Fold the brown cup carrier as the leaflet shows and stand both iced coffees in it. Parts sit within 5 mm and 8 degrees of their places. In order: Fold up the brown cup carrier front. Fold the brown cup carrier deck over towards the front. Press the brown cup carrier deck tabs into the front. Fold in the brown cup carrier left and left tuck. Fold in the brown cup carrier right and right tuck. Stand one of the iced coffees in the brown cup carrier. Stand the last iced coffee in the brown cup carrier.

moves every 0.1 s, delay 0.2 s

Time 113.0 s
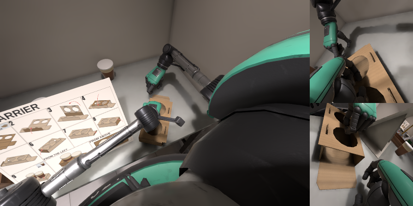C555 R510642370494600493430491429021t517522606i517571607m507544574r490540566l479539559e559582320 L508636325500600500486500401006t517469606i518440607m506457569r490459562l478460556e438587247 E464554

hold
hold
L500501500500500500500
hold
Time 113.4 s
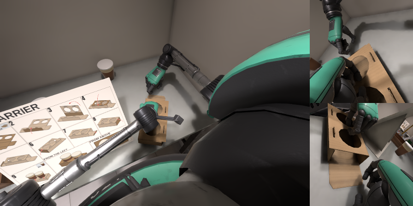C555 R510642370494600493430491429021t517522606i517571607m507544574r490540566l479539559e559582320 L506636325501600500493500400006t517469606i518440607m506457569r490459562l478460556e437588246 E464554

R500500499
R503502495500503500500
R507505491500505501500
R507509493500504501500
R503511497500502500500
R500510500
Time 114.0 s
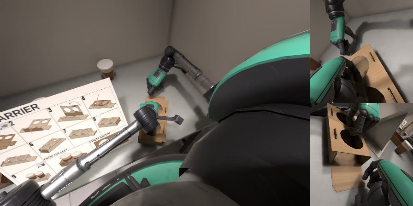C555 R512644368493600493427490432021t517522606i517571607m507544574r490540566l479539559e563584317 L506636325500600500493500400006t517469606i518440607m506457569r490459562l478460556e437588246 E464554

R499508500
R500507501
R500507500
hold
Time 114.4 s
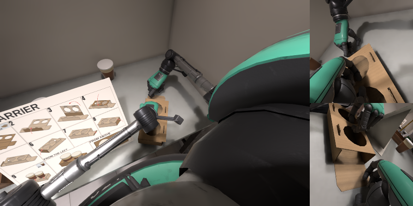C555 R512648368493600493427490433021t517522606i517571607m507544574r490540566l479539559e562584317 L506636325501600500493500400006t517469606i518440607m506457569r490459562l478460556e437588246 E464554

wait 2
R500502500
R500503501
Rt499500501
hold
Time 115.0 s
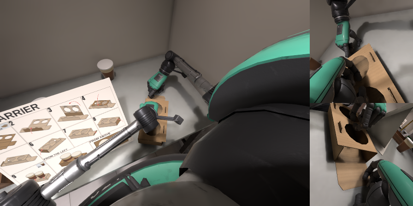C555 R512649368493600494427491433021t517522605i517571607m507544574r490540566l479539559e561584317 L506636325500600500493500400006t517469606i518440607m506457569r490459562l478460556e437588246 E464554

hold
R499502495 L500502500
R498501489t499498502 L500503500
R498501486t499499502
R498501487
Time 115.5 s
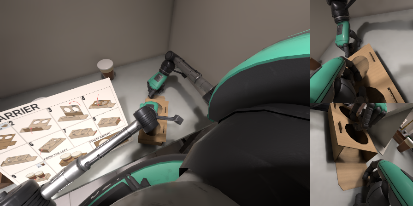C555 R512649366493600494427491433021t516522606i517571607m507544574r490540566l479539559e562585316 L506636325501600500492500400006t517469606i518440607m506457569r490459562l478460556e437588246 E464554

R499501492
R499501495t502500500
R499498496
R500495496t504501499
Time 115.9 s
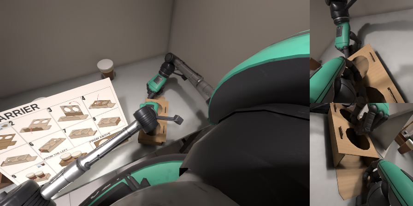C555 R511648364493600494427491433023t514520608i517571607m507544574r490540566l479539559e564586314 L506636325501600500492500400006t517469606i518440607m506457569r490459562l478460556e437588246 E464554

R500492496
R500491496t505503498
R500491495499500500500t505504498
R500490494 L500503501
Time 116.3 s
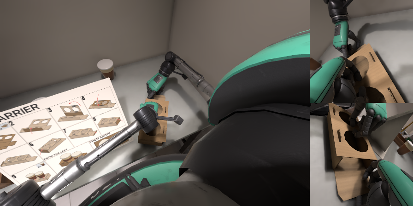C555 R511645363493600494427491432024t514519608i517571607m507544574r490540566l479539559e565586313 L506636325501600500492500400006t517469606i518440607m506457569r490459562l478460556e437588246 E464554

R499489493t506505497
R499489491
R499489490t506505498
R499491489
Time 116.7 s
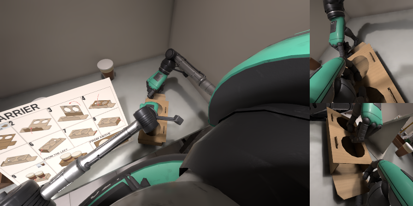C555 R511640362493600494427491432022t516521605i517571607m507544574r490540566l479539559e568586313 L506636325501600500492500400006t517469606i518440607m506457569r490459562l478460556e437588246 E464554

R499493491
R500496495499501500500t504500501i499504500
R502497507497505499500t502492506i498509504
R503497517496509497500t502484514i498514512 Lt502499499i500503499
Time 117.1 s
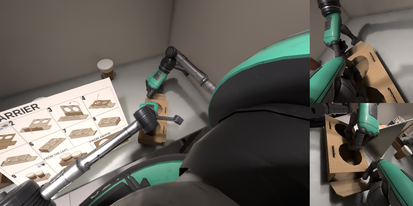C555 R510636359493600494427491432021t518523604i517572607m507544574r490540566l479539559e570587311 L506636325501600500492500400006t517469606i518440607m506457569r490459562l478460556e437588246 E464554

R503497517494513496500t498482517i499513515
R502499509493514496500t496490511
R502500504492515496500t496497504
R502501503492514497500t497500501i500500501
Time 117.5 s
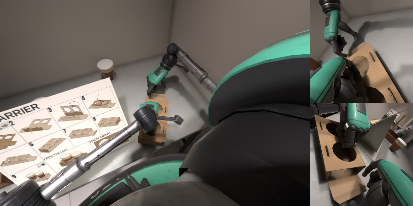C555 R512636364496599487417490446048t518504622i515589623m507544574r490540566l479539559e568585314 L506636325501600500492500400006t517469606i518440607m506457569r490459562l478460556e437588246 E464554

R502506502493507501500
R501511502494499506500
R501513502495495509500
R501513502495495509500
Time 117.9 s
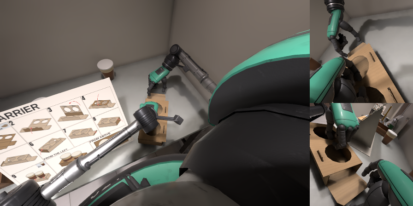C555 R512637364495597478411485457047t515505623i515589624m507544574r490540566l479539559e567586314 L506636325501600500492500400006t517469606i518440607m506457569r490459562l478460556e437588246 E464554

R501508501
R500503501499498502500
R500500500
hold
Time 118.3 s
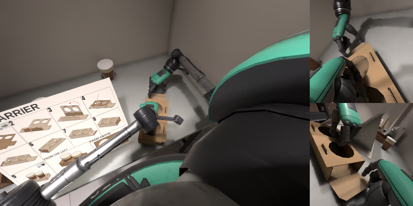C555 R512641364486595472416474453047t515504623i515589624m507544574r490540566l479539559e562585317 L506636325501600500492500400006t517469606i518440607m506457569r490459562l478460556e437588246 E464554

hold
R500502496502501497500
R499503492503502495500
R498501491504503493500
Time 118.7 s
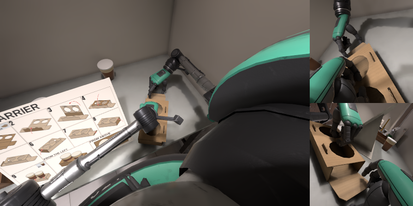C555 R512641364487595472416474452047t515504623i515589624m507544574r490540566l479539559e562585317 L506636325501600500492500400006t517469606i518440607m506457569r490459562l478460556e437588246 E464554

R498498495504504493500
R498497498504504492500
R498497498504505492500
R498495496505506490500
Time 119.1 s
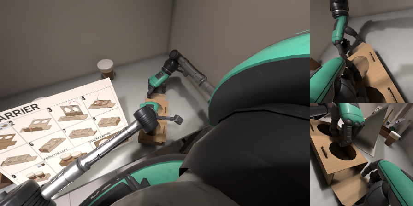C555 R512641362497598479411487455048t515504623i515589624m507544574r490540566l479539559e566587312 L506636325501600500492500400006t517469606i518440607m506457569r490459562l478460556e437588246 E464554

R498493495506507488500
R498493494505507489500
R497494494504506490500
R497497497503508490500
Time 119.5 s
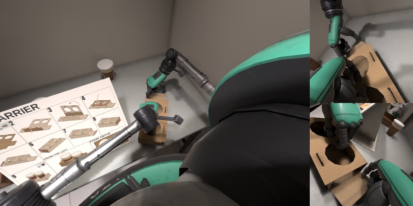C555 R512639360510598486407504463048t515504623i515589624m507544574r490540566l479539559e570587310 L506636325501600500492500400006t517469606i518440607m506457569r490459562l478460556e437588246 E464554

R497500501503511490500
R499503503502511494500
R500505503500509500500
R502508504499506504500
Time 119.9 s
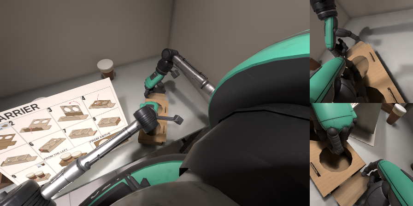C555 R511638360520597487404517476048t512504623i517589624m507544574r490540566l479539559e571588309 L506636325501600500492500400006t517469606i518440607m506457569r490459562l478460556e437588246 E464554

R502510504499505506500t504501500
R501511504499504506500t506501500i497501500
R501510502499504505500i496501500
R500509500500502501500t507501500
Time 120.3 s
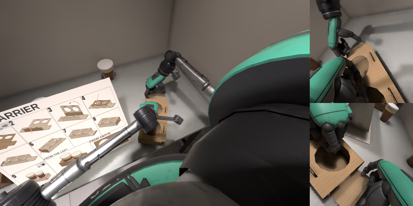C555 R511641361512598484402509481047t510504623i517589624m507544574r490540566l479539559e572589307 L506636325501600500492500400006t517469606i518440607m506457569r490459562l478460556e437588246 E464554

R499509498501501497500i495501500
R498507497501504497500
R498505496500508499500
R500504495500510501500t504501500i499502500
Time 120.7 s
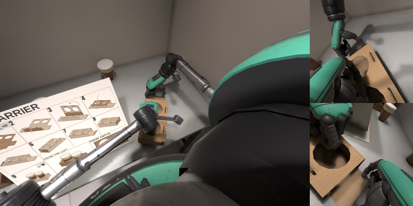C555 R511643361512598484402509484047t513504623i513588624m507544574r490540566l479539559e572589306 L506636325501600500492500400006t517469606i518440607m506457569r490459562l478460556e437588246 E464554

R500504496500510502500t503501500
R501504497499507502500i500503500
R501504499499503502500t499500500i501504500
R501502502500495500500
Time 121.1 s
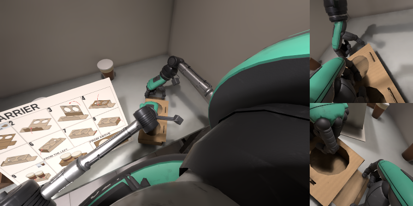C555 R511643360507598483400507496046t514505623i513588624m507544574r490540566l479539559e574591302 L506636325501600500492500400006t517469606i518440607m506457569r490459562l478460556e437588246 E464554

R501500504500489498500t498500500
R500499506500485497500t497500500i501503499
R501498507500485498500i502501499
R502496507499491505500
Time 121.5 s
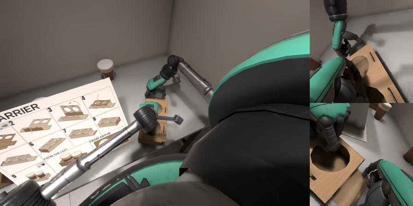C555 R511643361511598484402508484048t513505623i514591624m507544574r490540566l479539559e572589306 L506636325501600500492500400006t517469606i518440607m506457569r490459562l478460556e437588246 E464554

R504496507497498512500t503499500i501498500
R505496507496502515500i500498501
R505497508496503515500
R504496508496504516500
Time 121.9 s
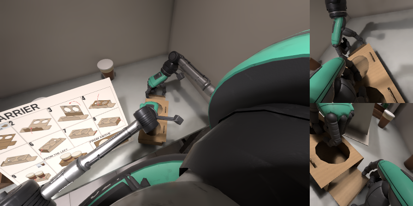C555 R512642363499598482403495478048t514504623i515590624m507544574r490540566l479539559e571589308 L506636325501600500492500400006t517469606i518440607m506457569r490459562l478460556e437588246 E464554

R504497507497503515500
R503498504498502510500
hold
hold
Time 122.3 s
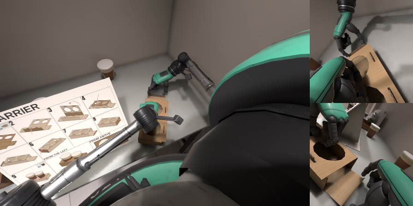C555 R513640366479596479405475482048t515504623i515589624m507544574r490540566l479539559e570589307 L506636325501600500492500400006t517469606i518440607m506457569r490459562l478460556e437588246 E464554

hold
R501501500501506501500
R502502500501512504500
R503502499501515505500
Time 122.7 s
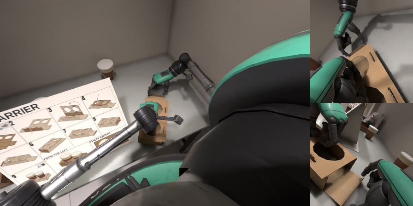C555 R513640366479595479405475483048t515504623i515589624m507544574r490540566l479539559e570589307 L506636325501600500492500400006t517469606i518440607m506457569r490459562l478460556e437588246 E464554

R503502500502515505500
R502502500501514501500
R501502500500514497500
R499502499499513494500
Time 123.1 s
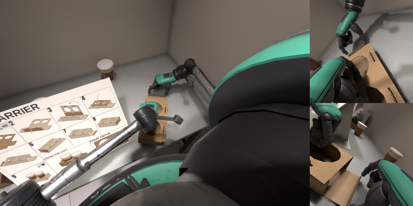C555 R514641366470594487405470504048t515504623i515589624m507544574r490540566l479539559e574593297 L506636325501600500492500400006t517469606i518440607m506457569r490459562l478460556e437588246 E464554

R499501499500511495500
R499498498t499500501
R500494497500500501500t501500501
R500491495500498504500t502500500
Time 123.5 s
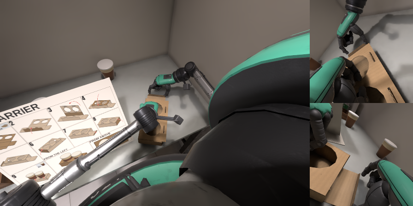C555 R514642366474596491405476518048t514504623i515589624m507544574r490540566l479539559e576594292 L506636325501600500492500400006t517469606i518440607m506457569r490459562l478460556e437588246 E464554

R500490492501498505500
R499491489501499505500
R499491488500499503500
R498492487499496501500t504500500
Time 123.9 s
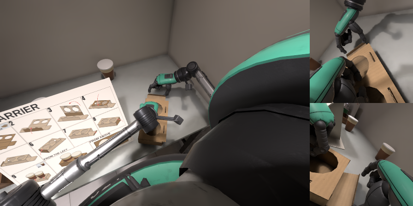C555 R514637363469595492406471515048t512504623i515589624m507544574r490540566l479539559e577594289 L506636325501600500492500400006t517469606i518440607m506457569r490459562l478460556e437588246 E464554

R498492487499492499500t504500500
R498495489500489498500t504500500
R498496491500488497500
R499498493500491496500t501500500
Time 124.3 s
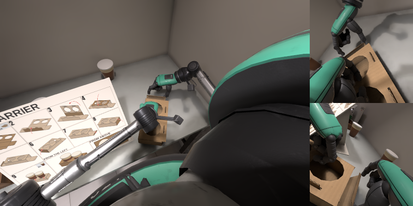C555 R513634358471595488404471506047t515505623i515589624m507544574r490540566l479539559e579594289 L506636325501600500492500400006t517469606i518440607m506457569r490459562l478460556e437588246 E464554

R499499494500494495500
R499501496500497492500
R498501497500499491500t499500500
R498501497500502492500t498500500
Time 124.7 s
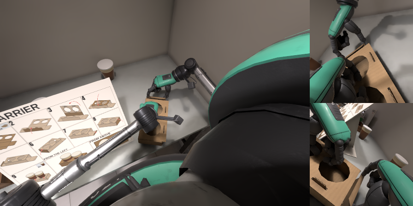C555 R513634356477596486403477497048t515504623i515590624m507544574r490540566l479539559e580593291 L506636325501600500492500400006t517469606i518440607m506457569r490459562l478460556e437588246 E464554

R498500496500504494500t497500500i500498499
R499500496500506495500
R499500496500508496500t499500500i500498500e501503490
R499499497500508499500
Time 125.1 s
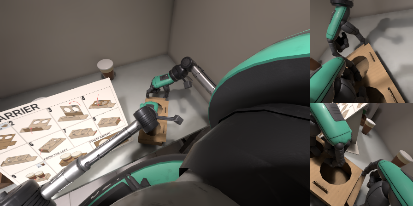C555 R512634354487598486401487501048t510504623i515590623m507544574r490540566l479539559e581592291 L506636325501600500492500400006t517469606i518440607m506457569r490459562l478460556e437588246 E464554

R500498497499508502500
R501497497500508505500t504501501
R501497496501508507500
R501497496501506508500
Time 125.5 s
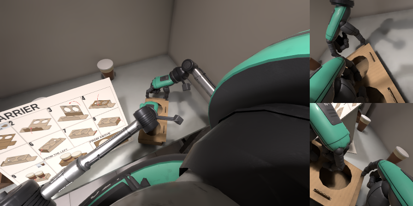C555 R512633353484598488402485512047t509504623i515589624m507544574r490540566l479539559e582593286 L506636325501600500492500400006t517469606i518440607m506457569r490459562l478460556e437588246 E464554

R501497496501504508500i500501500
R500498496501504507500t503502500
R500499498500502505500
R500499504500495503500t505502501
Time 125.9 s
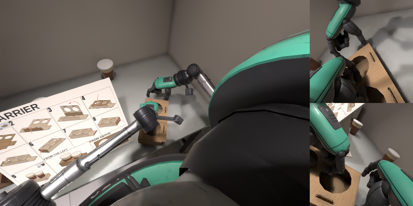C555 R512632352473596491405475518047t507504623i515589624m507544574r490540566l479539559e582594279 L506636325501600500492500400006t517469606i518440607m506457569r490459562l478460556e437588246 E464554

R501499512500487501500t506502501
R501499518500486500500
R502498520500489499500t504499500
R501498512500493499500
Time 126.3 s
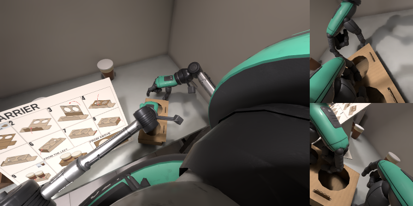C555 R513631355472595488404472506046t511506624i515589624m507544574r490540566l479539559e580593287 L506636325501600500492500400006t517469606i518440607m506457569r490459562l478460556e437588246 E464554

R501498505
Rt501499500
hold
hold
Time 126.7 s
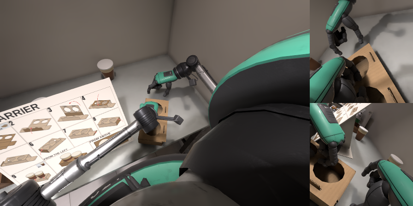C555 R513631358473595486404473500047t515505624i515589624m507544574r490540566l479539559e579592292 L506636325501600500492500400006t517469606i518440607m506457569r490459562l478460556e437588246 E464554

Lt501499500i500501500
Lt500499500i500501500
Lt500501500i500499500
Lt500503500i500498500
Li500497500
Lt500504500i500497500
Lt500506500i499494500m500500502r500500502l500500501
Lt500504501i499494501m500500504l500500502
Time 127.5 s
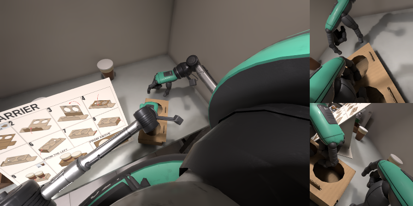C555 R513631358473595486404473500047t515505624i515589624m507544574r490540566l479539559e579592292 L506637325500600499493500400010t517472605i518437607m506457569r490459562l478460556e437588246 E464554

Lm500500504r500500502l501501502
Lm500500503r500500502l501501502
Lr500500502l500500502
Lm500500501
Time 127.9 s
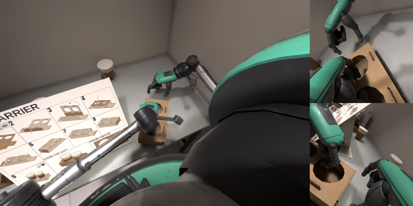C555 R513631358473595486404473500047t515505624i515589624m507544574r490540566l479539559e579592292 L506637325500600500492500400018t517476606i517431608m506457573r490460564l479461558e437588246 E464554

Lr500500501l500500501
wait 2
R494489505497507502500t500494501i500506502 L498479503
R487479511493514504500t500488501i500509502 L494458506
R484473514492517505500t500485499i500514499 L489447505501498499500e488488510
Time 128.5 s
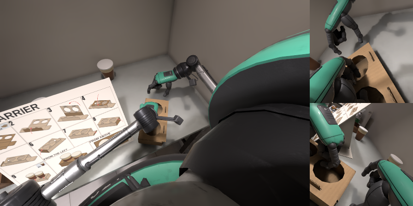C555 R512630359472595486404472503050t515503624i515591625m507544574r490540566l479539559e579592292 L506635325501600500493500400018t517476606i517431608m506457574r490460566l478461560e437587246 E464554

R484475514492517505500 L485448502501497497500t499502500i499497500e485488506
R484479513492518505500 L482449499501496496500t499508501i499492500e485490503
R484484513492518505500 L481449498502496497500t498513507i498487507e486491503
R484489512492517505500 L480450497502495497500t498514513i498484515e487491503
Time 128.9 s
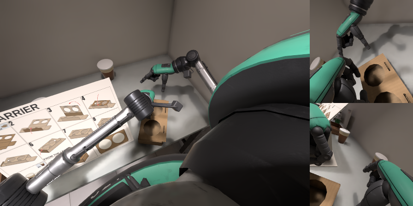C555 R505620365461591483410467530071t515488623i515605624m507544574r490540566l479539559e576594292 L501613327504600501496502400022t516479607i516427608m506457574r490460566l478461560e432583249 E464554

R484491513492517505500 L480450498501495496500t499515515i499486515e488490504
R484492513492517505500 L477451498501495496500t502518510i500484508
R484494513492517505500 L473454497502495496500t502516504i501485501
R483494512492517505500 L468457496502495496500t501511500i501489499e481489498
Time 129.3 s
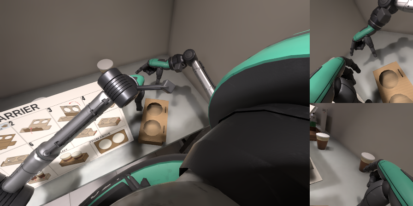C555 R499616370451586483423467554072t515488623i515605624m507544574r490540566l479539559e571596291 L492593326509599504503504400054t515500623i514406625m506457574r490460566l478461560e427579250 E464554

R483495512492518505500 L463461496502495496500t499507499e472481496
R483496512492518505500 L459465496502495496500e469481491
R483495512493517505500 L456468496502495495500e473487486
R484496512493517504500 L454473495501495495500e477493482
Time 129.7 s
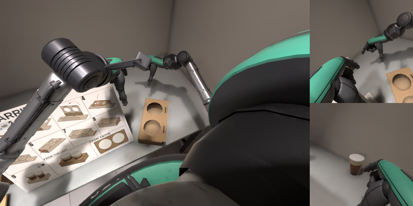C555 R492614375441580487441469575072t515488623i515605624m507544574r490540566l479539559e565599289 L478577325515598509511507401072t516512623i515395624m506457574r490460566l478461560e416573248 E464554

R484496512492517504500 L452477494501495496500
R484496512492518505500e483504497 L450482494502495496500
R483496512492518505500e488502499 L448488493502495496500
R484496512492517505500e489501500 L447493492502495496500
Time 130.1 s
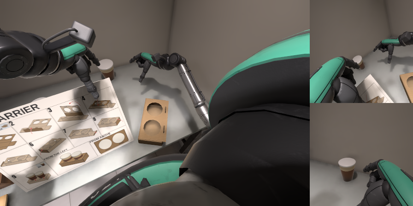C555 R485612381434575493463475590072t515488623i515605624m507544574r490540566l479539559e557600287 L459567323521597513519509402072t516513623i515395624m506457574r490460566l478461560e407571239 E464554

R483495512492517505500e486501501 L447495492502495496500
R484496512492517505500e484501501 L447497491501496496500
R483496511492517504500e481501501 L447498491501496497500
R483495512492518504500e478500501 L447498491501496497500
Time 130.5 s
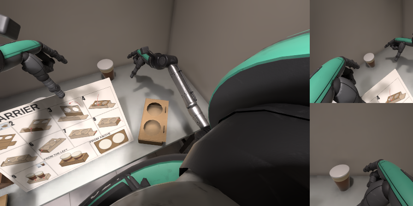C555 R478611386428570502487485598072t515488623i515605624m507544574r490540566l479539559e552601288 L437565320526595516526510404072t516513623i515395624m506457574r490460566l478461560e401571226 E464554

R483496512492518505500e476499501 L447500492502496497500
R483496513492518505500e475498502 L447499492502496497500
R484496511493516505500e475497503 L447499491502496497500
R490498507495511503500e483498502 L447499491501496496500
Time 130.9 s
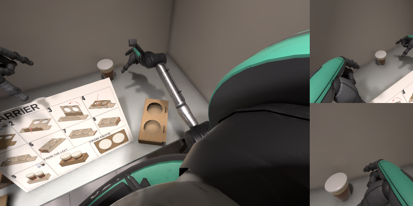C555 R471610392425566512513496599072t515488623i515605624m507544574r490540566l479539559e543600289 L416564317529594520531511406072t516513623i515395624m506457574r490460566l478461560e397569215 E464554

L450499492501496496500
L468499495501497498500
R501499500
hold
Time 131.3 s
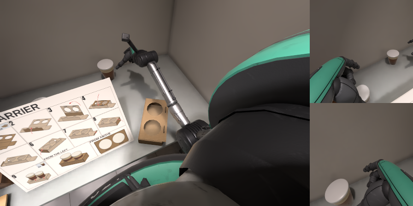C555 R469609394425564517522501597072t515488623i515605624m507544574r490540566l479539559e539600290 L397564314532592523537510408072t516513623i515395624m506457574r490460566l478461560e395568209 E464554

hold
R500500500
hold
hold
